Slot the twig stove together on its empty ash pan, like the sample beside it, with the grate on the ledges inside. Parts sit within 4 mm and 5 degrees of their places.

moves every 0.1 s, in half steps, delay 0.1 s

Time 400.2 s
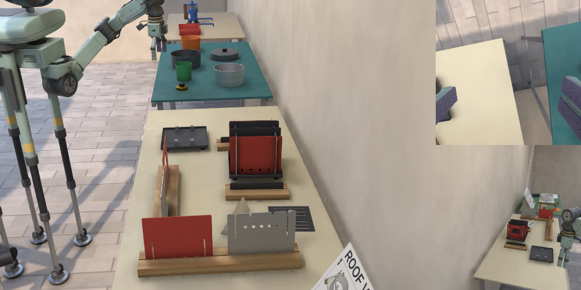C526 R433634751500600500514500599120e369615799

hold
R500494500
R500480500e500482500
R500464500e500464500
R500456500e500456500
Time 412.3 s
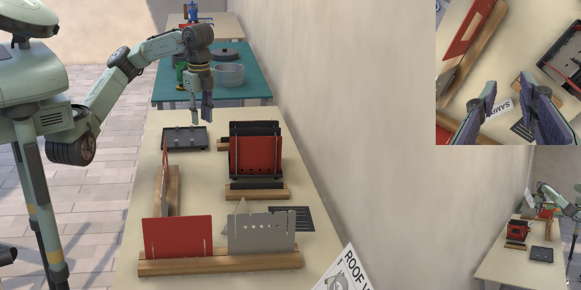C526 R487634575500600500580500560031e422607629

R522510449498536499500
R523510447498538499500
R525510448500536500500e548504475
R524510445500536500500e547502473
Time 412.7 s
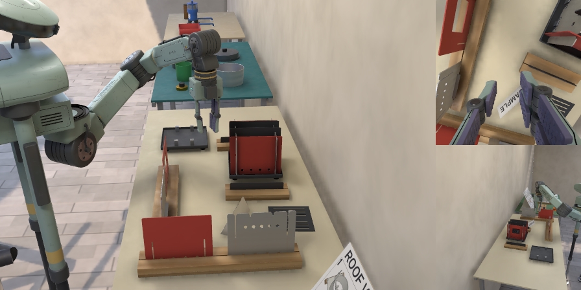C526 R492636563500600500594500535031e434609625

R524510445498538499500e548506471
R523510447498538499500
R523510447501536498500
R523510447501536498500
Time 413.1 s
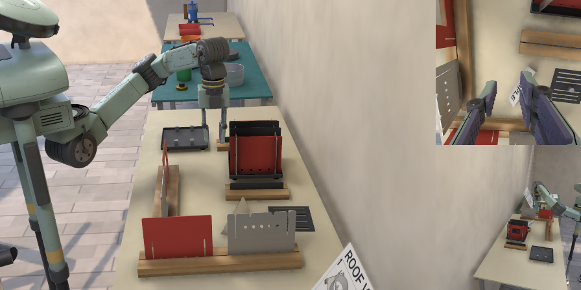C526 R497638551500600500600500508031e444610618

R523510447500536500500
R522510449500536500500e539506465
R523508447498536499500e536504463
R524508445498538499500e535504461
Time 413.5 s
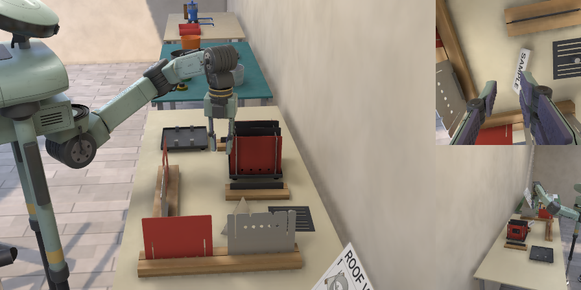C526 R502640540500600500598500479031e454612610

R523510447500536500500e526488461
R523510447501536498500e522482459
R522510449499536497500e527496459
R524510450498536499500e532508457
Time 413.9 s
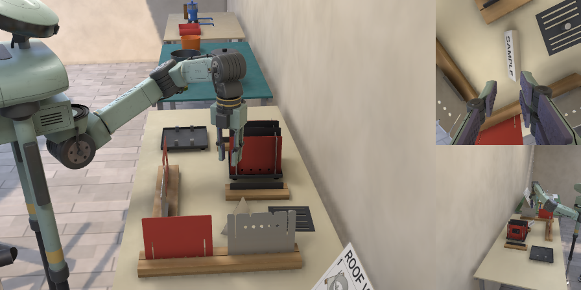C526 R507643528500600500588500453031e461611601

R525510448500536500500e531510455
R522510444500538500500e530510452
R521510446498538499500e530510452
R522508449498536499500e527510453
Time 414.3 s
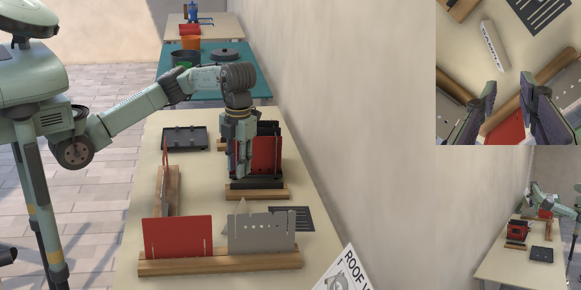C526 R513645516499600500571501430031e468612590

R525510448501536498500e524510450
R523510447501536498500e521506448
R523510447498536499500
R522508451498534499500
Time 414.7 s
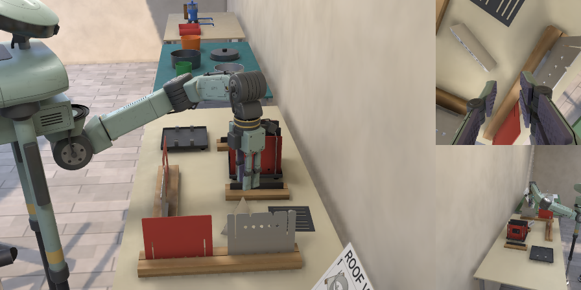C526 R518647504500600500549501413031e473614579

R514506469501522498500
hold
R500500500498500499500
hold
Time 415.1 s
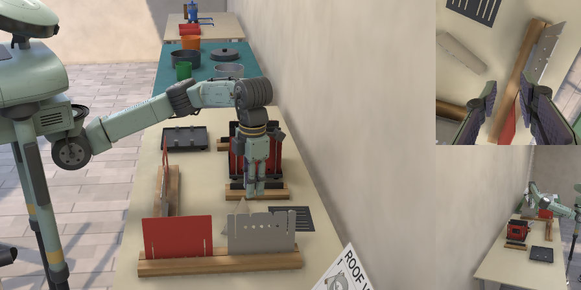C526 R520648499500600501537501407031e476616571

R502502496500502500500
R510504478500516500500
R520510459500530500500
R522512449500534500500
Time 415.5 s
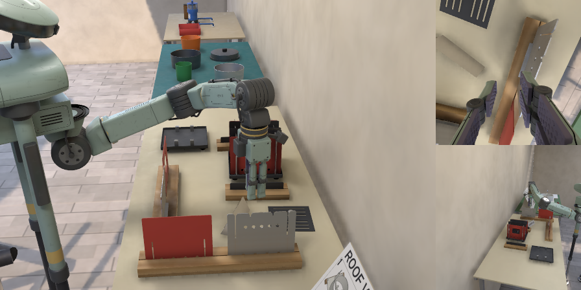C526 R522648496500600500530500405031e476616570

R522510451500534500500e509504445
R516506463499526497500e504498460
R510504476499516497500e501500477
R506502487e501500487
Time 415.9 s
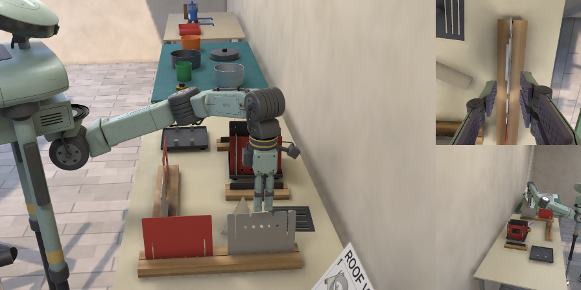C526 R526650486500600500508500400031e478618558

R502502496500502500500
hold
R499500502
hold
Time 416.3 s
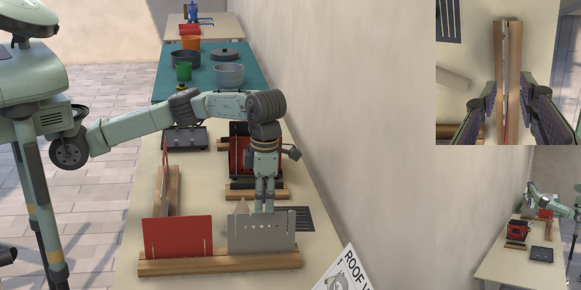C526 R526651485500600500506500400031e479618556

hold
R500516500
R500534500
R502556501
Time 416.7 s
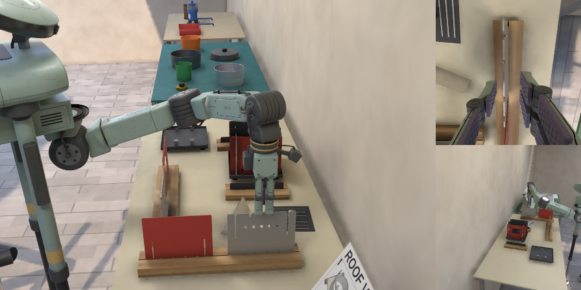C526 R526653485500600500506500400031e479618557

R500568500500500500490
R499560502e504524517
R500544500
R500518500
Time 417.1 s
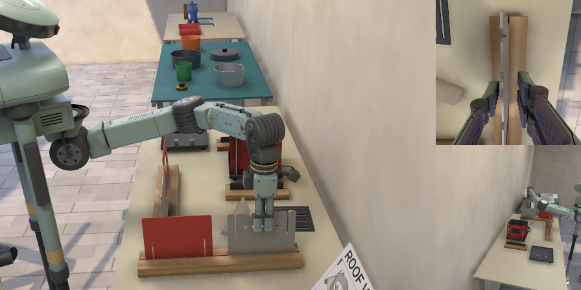C526 R526666486500600500506500400021e480625560

R500506500
hold
R500500500500500500480
hold
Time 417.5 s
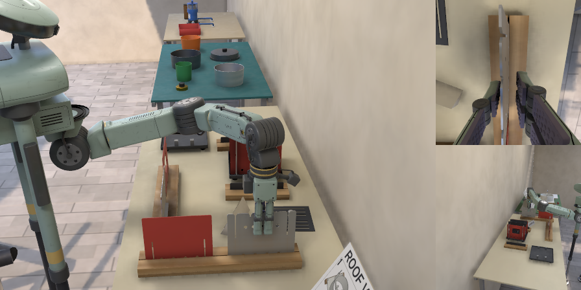C526 R526668485500600500506500400021e480626561

hold
hold
hold
hold
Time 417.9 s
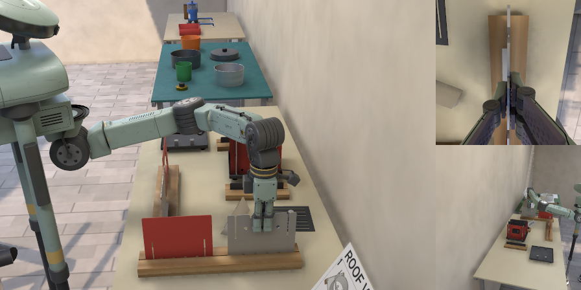C526 R526668485500600500506500400002e480626561

hold
hold
R500482500
R500462500
R497428501498498499500
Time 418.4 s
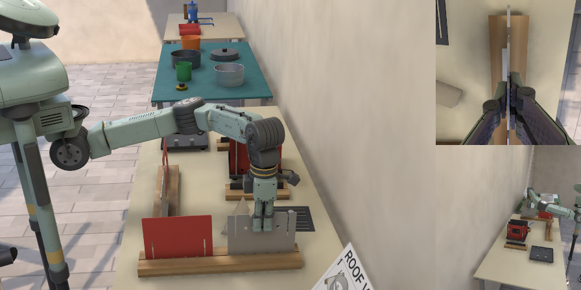C526 R526667485500600500506500400002e480626560

R493406506498496499500
R479404523500486500500e484448512
R463422545502476501500e481452540
R456444561500468500500e480468565
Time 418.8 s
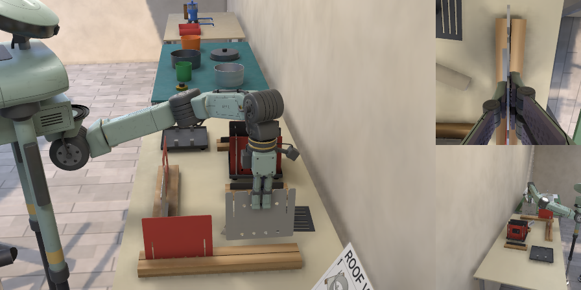C526 R524649488500600499511499401002e478617560

R454464570500464500500e478482575
R456478575502462501500e474486578
R457484577501462503500e472490579
R460488576499462502500e472494575
